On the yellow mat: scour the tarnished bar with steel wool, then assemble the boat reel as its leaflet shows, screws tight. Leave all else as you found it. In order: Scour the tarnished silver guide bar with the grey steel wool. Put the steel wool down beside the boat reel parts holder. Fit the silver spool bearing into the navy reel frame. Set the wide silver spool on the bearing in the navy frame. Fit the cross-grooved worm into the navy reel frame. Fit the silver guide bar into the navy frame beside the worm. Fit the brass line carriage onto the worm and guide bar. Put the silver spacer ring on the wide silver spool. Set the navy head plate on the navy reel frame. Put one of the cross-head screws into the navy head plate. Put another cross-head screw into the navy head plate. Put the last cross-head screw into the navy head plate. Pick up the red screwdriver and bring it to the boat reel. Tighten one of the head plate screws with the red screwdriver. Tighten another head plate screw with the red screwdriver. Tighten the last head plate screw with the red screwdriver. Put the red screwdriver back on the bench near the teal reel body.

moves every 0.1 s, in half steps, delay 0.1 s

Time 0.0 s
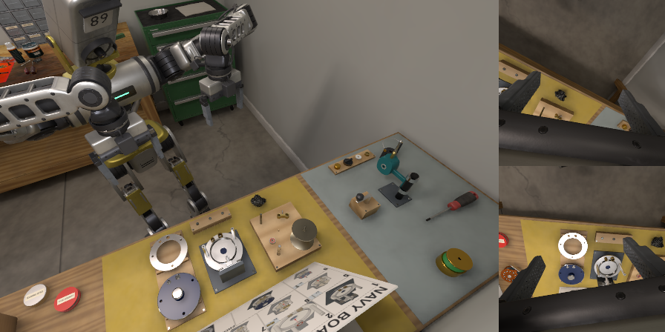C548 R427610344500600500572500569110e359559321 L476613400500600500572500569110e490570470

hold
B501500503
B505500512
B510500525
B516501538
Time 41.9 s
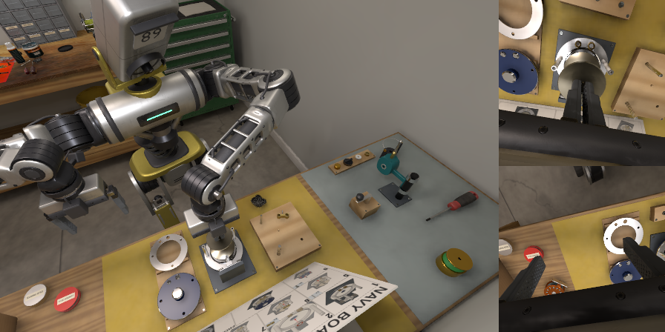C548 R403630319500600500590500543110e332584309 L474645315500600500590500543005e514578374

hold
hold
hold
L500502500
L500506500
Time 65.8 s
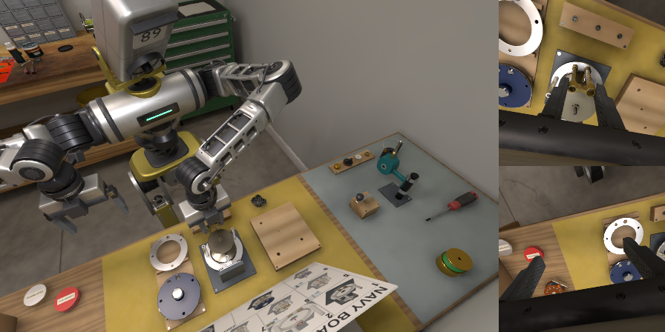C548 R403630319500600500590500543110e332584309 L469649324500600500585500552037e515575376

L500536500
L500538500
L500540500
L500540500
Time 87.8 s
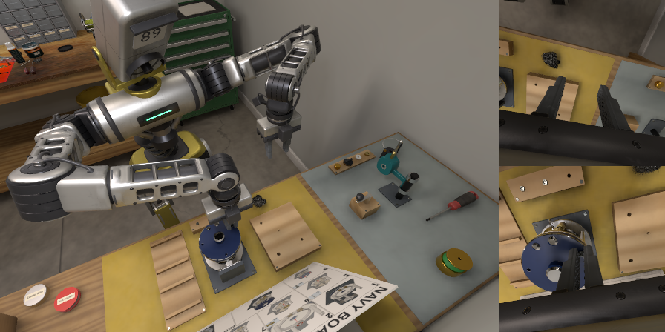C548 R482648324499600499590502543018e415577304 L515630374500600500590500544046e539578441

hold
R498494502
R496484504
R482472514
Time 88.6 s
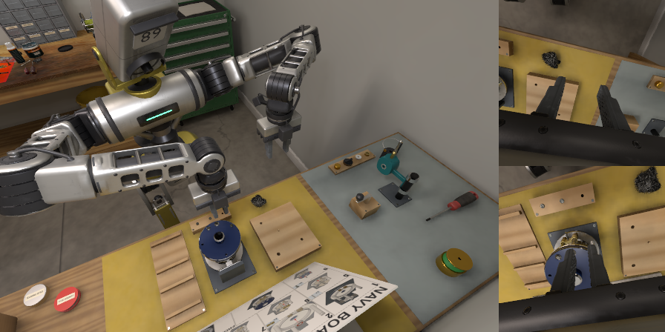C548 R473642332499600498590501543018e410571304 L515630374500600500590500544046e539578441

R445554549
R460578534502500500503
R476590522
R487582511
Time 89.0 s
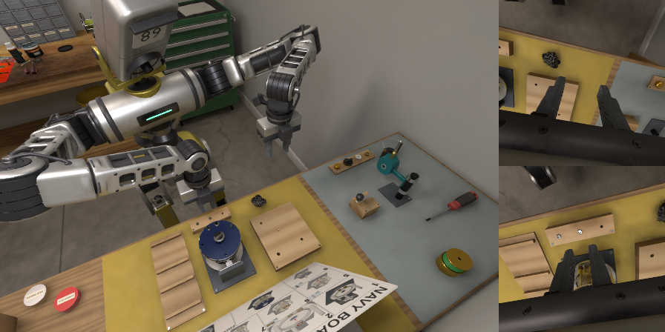C548 R462654341500600500590501543021e407572302 L515630374500600500590500544046e539578441

R495560506500500498500
R500536502e510512501
hold
hold
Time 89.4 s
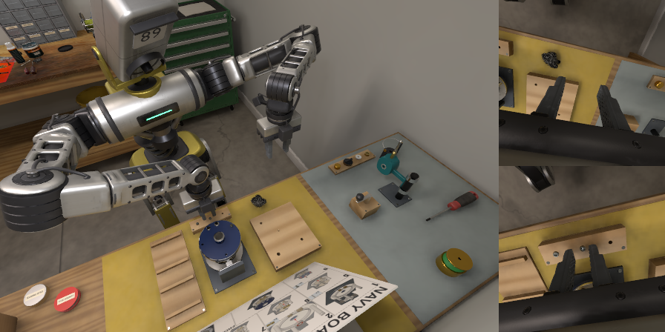C548 R461666342500600500590500543021e411579301 L515630374500600500590500544046e539578441

hold
hold
R500504500
R500508500
R500514500
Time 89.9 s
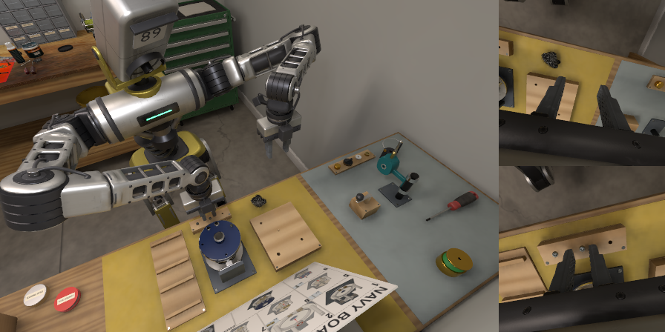C548 R461666342500600500590500543021e411579301 L515630374500600500590500544046e539578441

R500516500
R500516500
R500512500
hold
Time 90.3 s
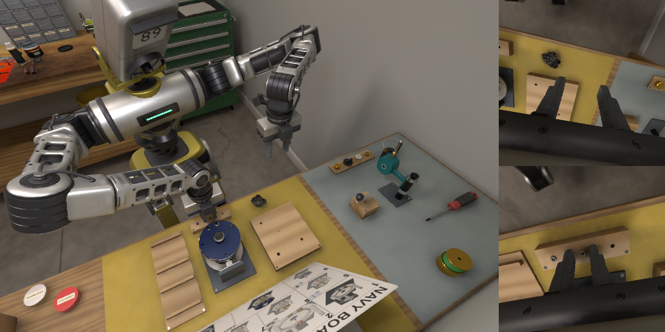C548 R461669342500600500590500543021e412581301 L515630374500600500590500544046e539578441

hold
R500500500500500500479
hold
hold
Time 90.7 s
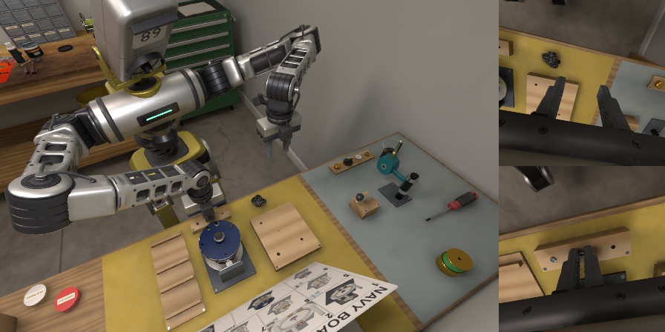C548 R461670342500600500590500543008e412581301 L515630374500600500590500544046e539578441

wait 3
R500490500
R500476500
R502450498
R502428496
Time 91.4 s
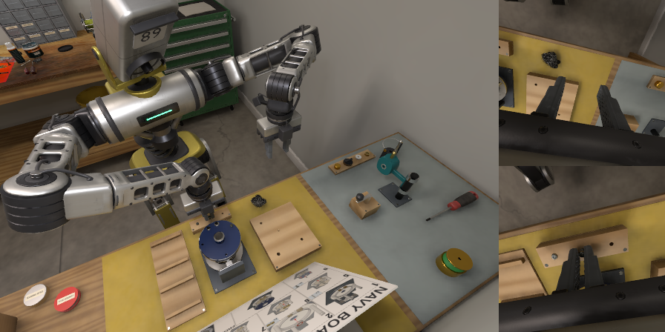C548 R461666342500600500590500543008e411580301 L515630374500600500590500544046e539578441

R505414490
R508408485
R515410469e471462505
R523422454e478472504
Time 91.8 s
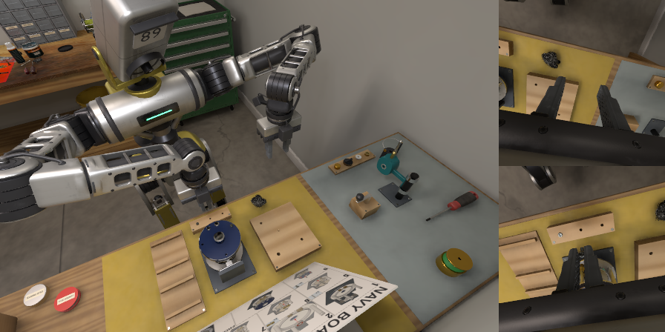C548 R463648339501600500590500544008e406572301 L515630374500600500590500544046e539578441

R531446435e486490499
R538468419e496506496
R541486412e505516494
R543500410e513522495
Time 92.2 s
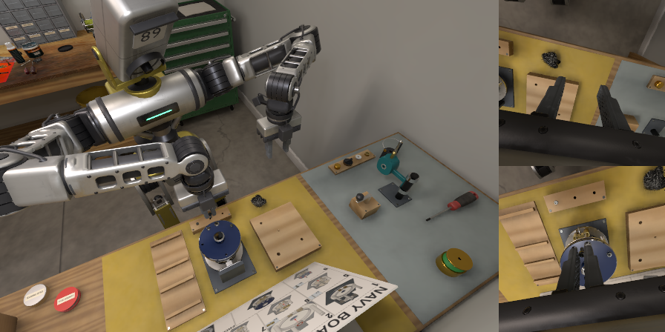C548 R470637325500600500590500543008e402569301 L515630374500600500590500544046e539578441

R541514414e522524498
R538524421
R528528444
R515528469
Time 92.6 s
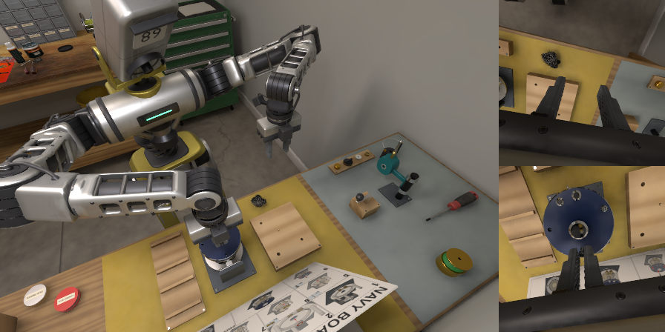C548 R478640307500600500590500543008e406574300 L515630374500600500590500544046e539578441

R507518489
R502506496
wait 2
R500502500
R502504500
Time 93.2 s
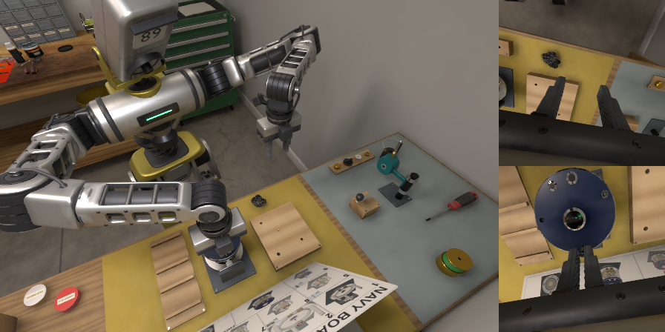C548 R479643305500600500590500543008e408577300 L515630374500600500590500544046e539578441

R502510500
R502514500
R500516500
R500516502
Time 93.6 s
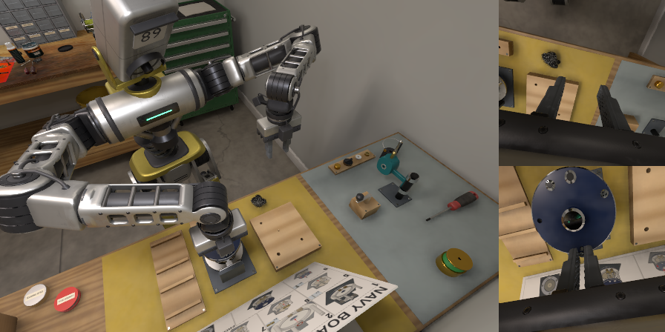C548 R479645305500600500590500543008e408578300 L515630374500600500590500544046e539578441

R500512502
R500508500
R500504500
hold
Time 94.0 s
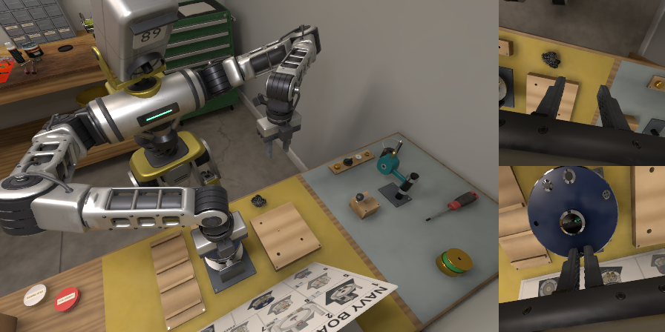C548 R479648305500600500590500543008e408579300 L515630374500600500590500544046e539578441

hold
R500502500498500500510
hold
hold
hold
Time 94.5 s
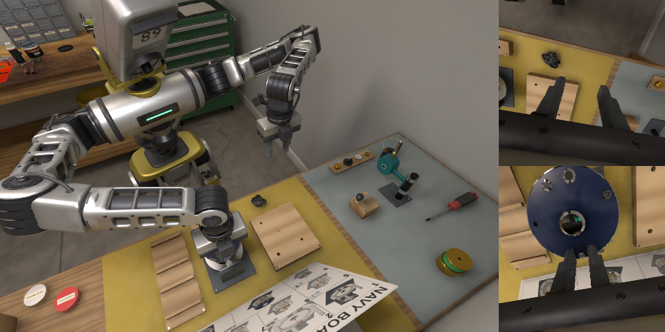C548 R479648305500600499590500543018e409579300 L515630374500600500590500544046e539578441

R498492502
R495482506
R484472520
R466466541
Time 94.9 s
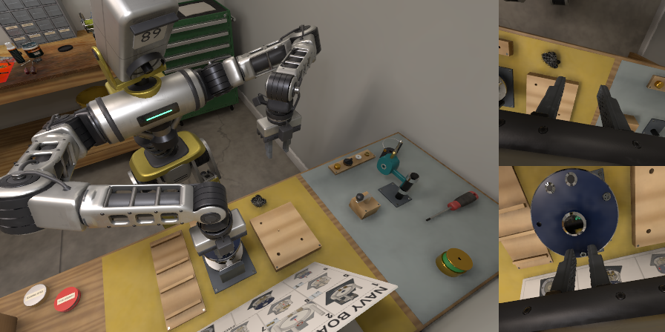C548 R479646306500600499590500543018e408578300 L515630374500600500590500544046e539578441

R448472561502500500500
R434484576e456470496
R430498581e460472498
R429508583e468480499
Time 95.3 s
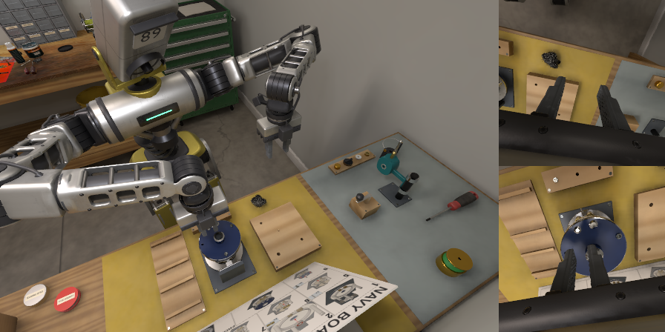C548 R467641319501600499590500543018e400573299 L515630374500600500590500544046e539578441

R436528576e480492498
R445552565e496504498
R459576546
R475592530
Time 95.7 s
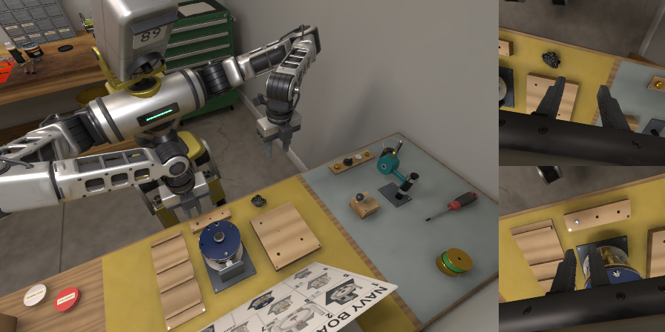C548 R454649334501600499590500543018e396570299 L515630374500600500590500544046e539578441

R486586517
R495564508
R498538502
R500516500
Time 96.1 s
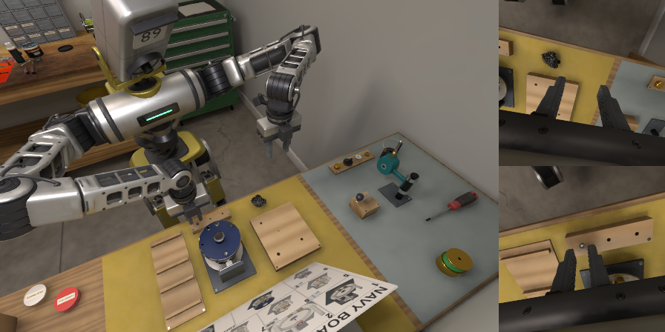C548 R452665337500600500590500543018e400578297 L515630374500600500590500544046e539578441

hold
R500500500
hold
R500502500
R500504500
R500510500
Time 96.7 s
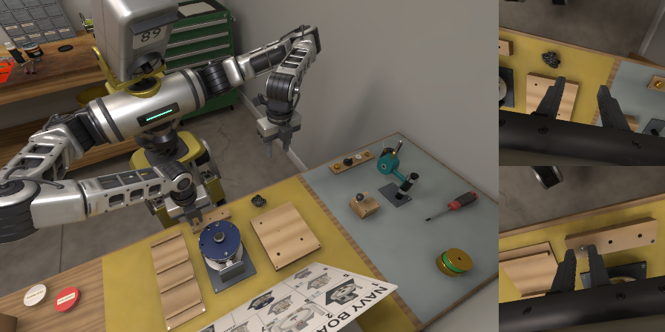C548 R452666337500600500590500543018e401579297 L515630374500600500590500544046e539578441

R500516500
R500516500
R500514500
R500508500
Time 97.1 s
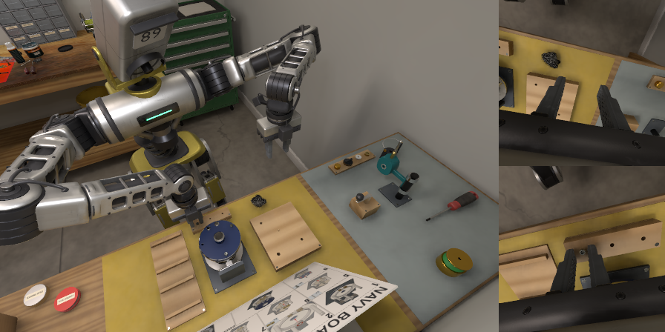C548 R452669337500600500590500543018e402581297 L515630374500600500590500544046e539578441

R500504500
hold
R500500500500500500482
hold
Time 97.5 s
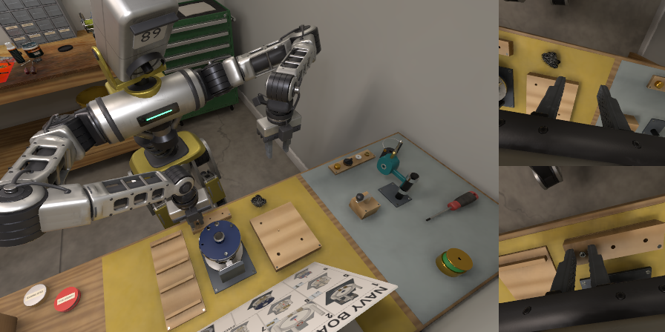C548 R452670337500600500590500543018e402582297 L515630374500600500590500544046e539578441

hold
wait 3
R500490500
R500476500
R500454500e487470505
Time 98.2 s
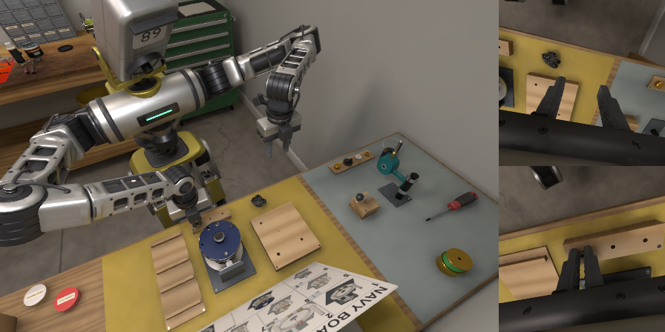C548 R452669337500600500590500543008e402581297 L515630374500600500590500544046e539578441

R502436498e481460506
R505420492e473456507
R506414484e469460507
R511416471e467466505
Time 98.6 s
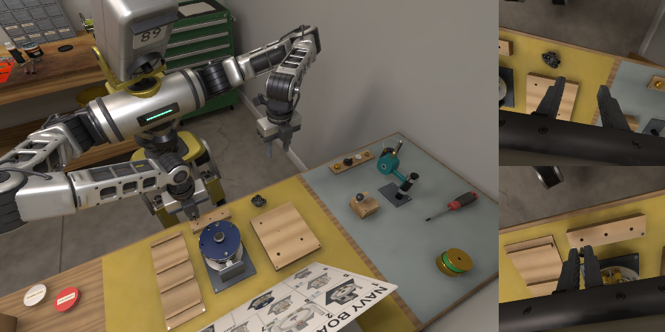C548 R452656337501600500590500543008e398574298 L515630374500600500590500544046e539579441

R518426458
R528446441
R533468427
R534494423
